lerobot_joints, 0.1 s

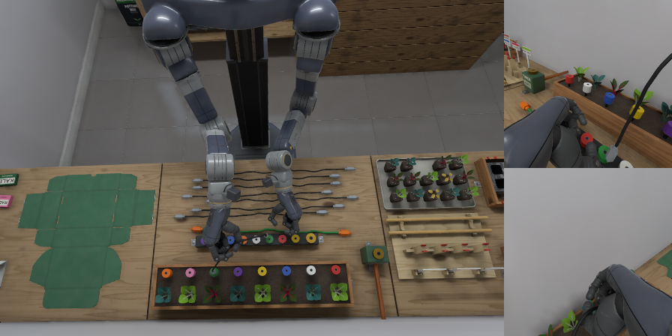R joints -29 46 11 85 -26 -73 77, 671 -32 304, 57 51 -64, 67 -75 0, 0, tips 17 38 107, 19 56 107, 6 44 74, -10 40 66, -21 39 60. L joints -14 6 -8 94 -35 -49 99, 572 98 92, 61 -41 -67, -62 -78 -8, 17, tips 17 -24 107, 17 -70 107, 6 -44 74, -10 -40 66, -21 -39 60. Torso joints 659. Base. Camera 760 57 1143, -37 -4 -93, 2 100 -5
{"right_j1.pos": -28.7, "right_j2.pos": 46.3, "right_j3.pos": 10.7, "right_j4.pos": 85.2, "right_j5.pos": -25.8, "right_j6.pos": -73.0, "right_j7.pos": 76.9, "right_grip.pos": 0, "right_thumb_x.pos": 16.9, "right_thumb_y.pos": 38.2, "right_thumb_z.pos": 106.9, "right_index_x.pos": 18.8, "right_index_y.pos": 56.3, "right_index_z.pos": 107.4, "right_middle_x.pos": 5.9, "right_middle_y.pos": 43.7, "right_middle_z.pos": 74.3, "right_ring_x.pos": -9.7, "right_ring_y.pos": 40.0, "right_ring_z.pos": 66.1, "right_little_x.pos": -20.8, "right_little_y.pos": 38.9, "right_little_z.pos": 59.7, "left_j1.pos": -13.8, "left_j2.pos": 6.4, "left_j3.pos": -7.7, "left_j4.pos": 94.0, "left_j5.pos": -35.3, "left_j6.pos": -49.4, "left_j7.pos": 99.1, "left_grip.pos": 18, "left_thumb_x.pos": 16.9, "left_thumb_y.pos": -24.1, "left_thumb_z.pos": 106.6, "left_index_x.pos": 17.0, "left_index_y.pos": -69.5, "left_index_z.pos": 107.3, "left_middle_x.pos": 6.4, "left_middle_y.pos": -43.6, "left_middle_z.pos": 73.8, "left_ring_x.pos": -10.0, "left_ring_y.pos": -40.2, "left_ring_z.pos": 66.3, "left_little_x.pos": -21.1, "left_little_y.pos": -39.2, "left_little_z.pos": 59.8, "t1.pos": 658.5, "forward.pos": 0.0, "left.pos": 0.0, "turn_left.pos": 0.0}

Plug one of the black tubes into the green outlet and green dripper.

{"right_j1.pos": -28.8, "right_j2.pos": 46.8, "right_j3.pos": 10.6, "right_j4.pos": 85.6, "right_j5.pos": -26.0, "right_j6.pos": -74.0, "right_j7.pos": 76.7, "right_grip.pos": 0, "right_thumb_x.pos": 17.9, "right_thumb_y.pos": 37.7, "right_thumb_z.pos": 106.9, "right_index_x.pos": 18.8, "right_index_y.pos": 56.3, "right_index_z.pos": 107.4, "right_middle_x.pos": 5.8, "right_middle_y.pos": 43.7, "right_middle_z.pos": 74.3, "right_ring_x.pos": -9.8, "right_ring_y.pos": 39.9, "right_ring_z.pos": 65.7, "right_little_x.pos": -21.4, "right_little_y.pos": 38.9, "right_little_z.pos": 59.8, "left_j1.pos": -12.7, "left_j2.pos": 7.2, "left_j3.pos": -7.1, "left_j4.pos": 96.1, "left_j5.pos": -29.0, "left_j6.pos": -52.5, "left_j7.pos": 93.1, "left_grip.pos": 18, "left_thumb_x.pos": 16.7, "left_thumb_y.pos": -23.8, "left_thumb_z.pos": 105.8, "left_index_x.pos": 16.8, "left_index_y.pos": -69.7, "left_index_z.pos": 107.3, "left_middle_x.pos": 5.9, "left_middle_y.pos": -43.6, "left_middle_z.pos": 74.1, "left_ring_x.pos": -10.1, "left_ring_y.pos": -40.3, "left_ring_z.pos": 66.0, "left_little_x.pos": -20.8, "left_little_y.pos": -39.2, "left_little_z.pos": 59.9, "t1.pos": 658.6, "forward.pos": 0.0, "left.pos": 0.0, "turn_left.pos": 0.0}
